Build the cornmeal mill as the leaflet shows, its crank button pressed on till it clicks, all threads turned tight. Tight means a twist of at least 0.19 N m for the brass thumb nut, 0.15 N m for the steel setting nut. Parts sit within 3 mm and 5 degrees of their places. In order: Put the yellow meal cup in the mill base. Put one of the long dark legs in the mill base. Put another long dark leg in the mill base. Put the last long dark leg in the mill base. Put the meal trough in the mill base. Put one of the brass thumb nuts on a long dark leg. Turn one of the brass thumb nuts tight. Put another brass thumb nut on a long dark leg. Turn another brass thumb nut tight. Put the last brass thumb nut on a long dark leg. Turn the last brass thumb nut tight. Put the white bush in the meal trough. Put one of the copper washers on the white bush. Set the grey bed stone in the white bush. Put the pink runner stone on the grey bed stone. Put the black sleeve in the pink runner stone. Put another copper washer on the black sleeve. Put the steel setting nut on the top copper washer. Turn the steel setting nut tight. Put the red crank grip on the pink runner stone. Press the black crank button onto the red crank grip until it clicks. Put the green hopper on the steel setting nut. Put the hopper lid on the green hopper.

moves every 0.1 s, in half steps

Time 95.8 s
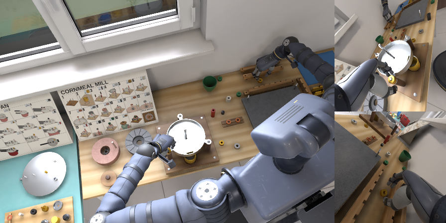C561 R603811470500600500402500478036t515522624i524573625m507572625r490540566l478539559e651743408 L479792364500600499453499412035t515478625i523428626m507428626r490460566l478461559e436716276

L503500500500434500500e509528481
R500500500 L502500501500432500500e510538490
L500498503502422501500e513556499
L499500502502408501500t500498500i500503500m500502500
L499500502502410501500t500489500i500511500m500511500
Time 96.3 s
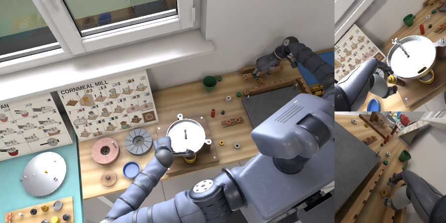C561 R603811470500600500402500478036t515522624i524573625m507572625r490540566l478539559e651743408 L479792364501600500522500402034t515477625i523429626m507429626r490460566l478461559e439729275

L500498503500424503500t500492499i500505499m499504499r500500499
L502500501499454502500t500499500i500503500m499502500r500499500
Lt501494499i500505499m500504499
L498500499499500502500t502478493i499513497m500513496r500499498l501500498
L498500499499506502500t504464483i497520492m499519491r500500497
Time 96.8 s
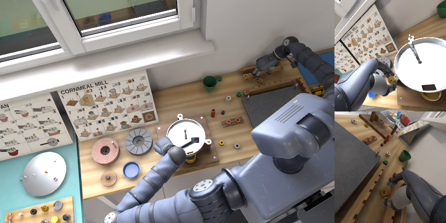C561 R603811470500600500402500478036t515522624i524573625m507572625r490540566l478539559e651743408 L479792365500600500555500417018t515469624i524437626m506436625r490459566l479461559e441738281

L500500500500524500500t505461480i497521491m499520490r500500497l501500497
L498500499500548500500i497522491r500500497
L498500499498568499500t504462481i496520492r500500497l500500498
L501500498498580499500t504464483i495518493m497519491r500500497l500500498
L501500498500582500500t505470487i495515495m497516493r500500497l500499498e490444480
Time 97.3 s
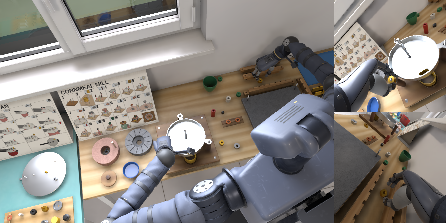C561 R603810470500600500402500478036t515522624i524573625m507572625r490540566l478539559e651743408 L479792365500600499510499400016t514468624i524439625m508437625r490460561l479461555e438727274

L498500499500576500500t505474490i497513495m498514494l500499498
L497500500500568497500t504478492i497512496m499512495r500499497l500499498
L497500500500566497500t503480493i498511496m499511496l500499498
L498500499500568500500t502482493m499510496r500499498l500499498
L498502499500568500500r500499499
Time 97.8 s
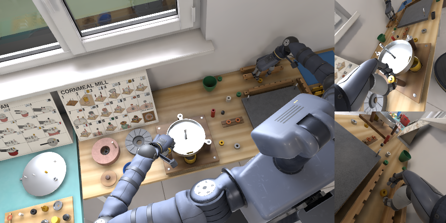C561 R603810470500600500402500478036t515522624i524573625m507572625r490540566l478539559e651743408 L479792365499600500446499416016t516468624i524437626m506437625r490459557l478459552e437721275

L500500500501570498500t501477491i498514495m499512495
L499500502500580500500t502471489i497517494m499514494r499499499
L499500502498592499500t503467485i497519493m499517492
L499500502498600499500
L500500503498604499500t502469486i496518493m500516493e504524590
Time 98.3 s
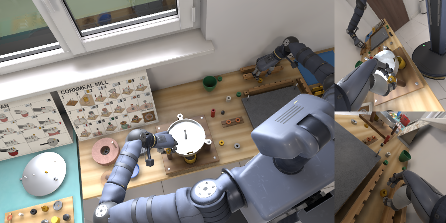C561 R603810470500600500402500478036t515522624i524573625m507572625r490540566l478539559e651743408 L479792365500600500402500478014t517467624i526439625m505438625r490458556l478458551e436726288

L500500503500606500500t501472488i496516494m501515493
L502500501500606500500t501473489i496515494m501514494
L502500501499606502500t500475490i497514495m500513494e515504595
L502500501499606502500t500477491i496513495m500512495
L502498501499608502500t500478492i497512496e520494584
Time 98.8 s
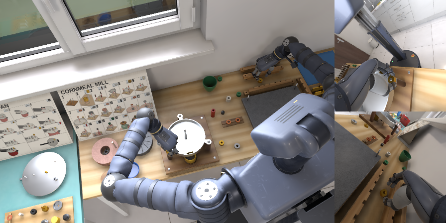C561 R603811470500600500402500478036t515522624i524573625m507572625r490540566l478539559e651743408 L479792365501600501428500570015t517468624i525439625m505437625r489458556l478458551e439729312

L503498502499606502500t500479492m500511495e519480579
L503500502499592502500t500479493i497511496e516468566
L502500501499574502500t499483494i497510496m500509496e511458553
L503498500499546502500t499493498i499504499m501504499
L503498500499518502500t500501500i501500500m501500500e502482514
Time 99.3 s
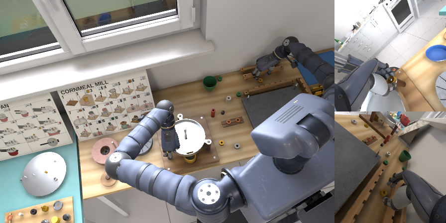C561 R603811470500600500402500478036t515522624i524573625m507572625r490540566l478539559e651743408 L479792365500600500494500600016t517469624i525438625m505437625r489458556l478458551e443722327

Lt500502500i500498500m500498500
L500500500t500502500i500497500m500497500
Lt500503500i500496500m500496500
Lt499507500i499492500m500492500r500500503l500501503
Li499494500m500495500r500501504
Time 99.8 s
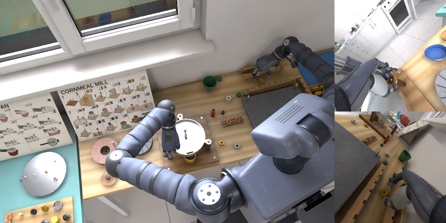C561 R603810470500600500402500478036t515522624i524573625m507572625r490540566l478539559e651743408 L479792365500600500496500600027t517474624i525432626m506431625r490458557l478459552e443721328

Lt499504500r501503504l501502506
Lt499501500m501500500r500501505
Li499500500r500501505l500500503
Lr500499503l500500502
Lr500500502
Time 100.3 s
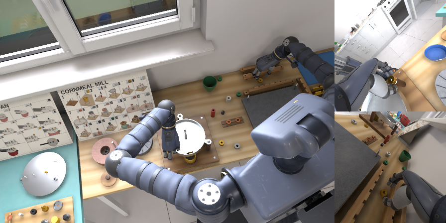C561 R603810470500600500402500478036t515522624i524573625m507572625r490540566l478539559e651743408 L479792365500600500496500600034t515478624i524428626m507429625r490460564l478461558e443721328

Lr500500502
Ll501500501
L500500500500498500500
L500500500500478500500
L500500500500452500500
L498500499500426500500
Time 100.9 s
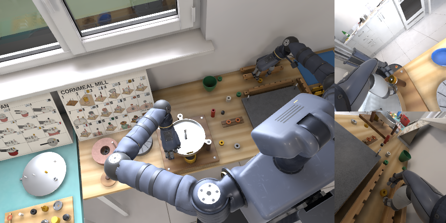C561 R603811470500600500402500478036t515522624i524573625m507572625r490540566l478539559e651743408 L479792365500600500471500596034t515478624i523428626m507429625r490460566l479461559e442722326

L497500498500406500500
L497500498500396500500e476500431
L500500497501394498500
L501498498501394498500
L500500497501394498500e482492405
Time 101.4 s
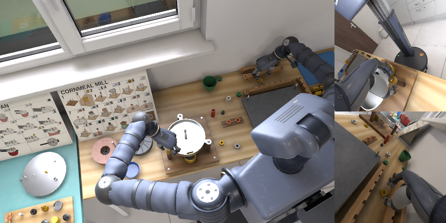C561 R603811470500600500402500478036t515522624i524573625m507572625r490540566l478539559e651743408 L479792365500600499404500529034t515478624i523428626m507429625r490460566l479461559e436722307

L500500497502394501500
L501500498502394501500
L501498498503400500500e496474413
L501498498503406500500
L501500498503414500500
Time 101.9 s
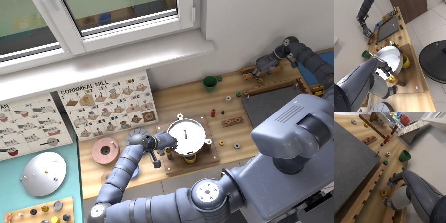C561 R603810470500600500402500478036t515522624i524573625m507572625r490540566l478539559e651743408 L478792365499600499420499440034t515478624i523429626m507429625r490460566l479461559e435717284

L502502497501426498500
L503500500501434498500
L503498500500436500500e506506472
L504500498500436500500e509522474
L503500500500434500500
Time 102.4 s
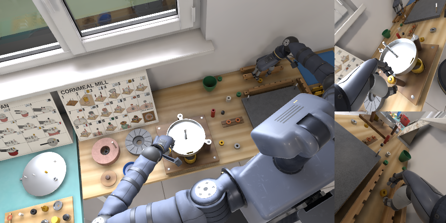C561 R603810470500600500402500478036t515522624i524573625m507572625r490540566l478539559e651743408 L479793364500600499471499404034t515478624i523429626m507429625r490460566l479461559e436718275

L500500500500432500500e510538490
L500498503502420501500e513558499
L499500502502406501500t500498500i500503500m500503500
L499498502502412501500t500490500i500511500m500511500
L500500503502428501500t500493499i500504499m500504499r500500499
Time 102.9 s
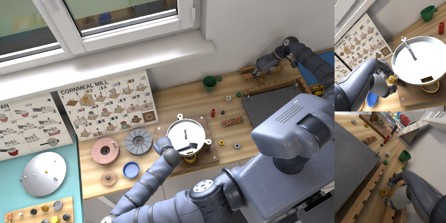C561 R603810470500600500402500478036t515522624i524573625m507572625r490540566l478539559e651743408 L479792365501600501545500410022t515472624i524435626m507435626r490460566l479461559e439732277

L502502501499456502500t499500500i500502500m500502500r500500499
L500502500497486500500t500497499i500504499m500503499
L498500499499502502500t502480494i499512497m499512496r500500498l500500498
L500500497499508502500t504465485i497519493m499518492r500500497
L501500498500526500500t505461481i497520492m499520490r500500497l501500497
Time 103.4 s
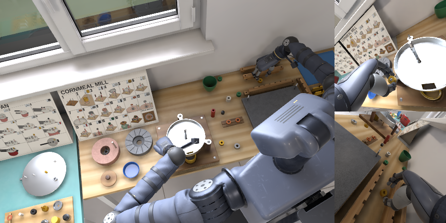C561 R603811470500600500402500478036t515522624i524573625m507572625r490540566l478539559e651743408 L479792365500600500551500414016t516469623i524438625m507437625r490460563l479461558e441737281

L498500499500548500500i497521491r500500497
L498500499500568500500t504463481m498520490r500500497l501500498
L501500498498582499500i495518492r500500497l500500498
L500500497498584499500t503465483i495516494m496519491r500500497l500500498
L498500499500576500500t503468485i495515494m496519491r500499497l500500498
